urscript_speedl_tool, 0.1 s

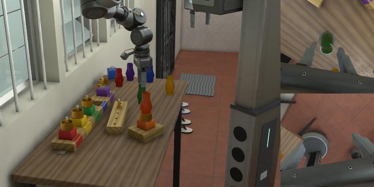R 321 454 2159, 0 100 0, 76 0 65, 110. L 3 610 1672, 0 100 0, -25 0 97, 48. Base. Camera 1511, 0 37 93, 100 1 0

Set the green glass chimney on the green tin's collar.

speedl(in_tool([0.000, 0.000, 0.000, 0.00, 0.00, 0.00]), a=5) # right
rq_move(0) # right
speedl(in_tool([0.002, 0.002, 0.051, 0.00, 0.00, 0.00]), a=5) # left
rq_move(143) # left
set_base([0.000, 0.000, 0.00])
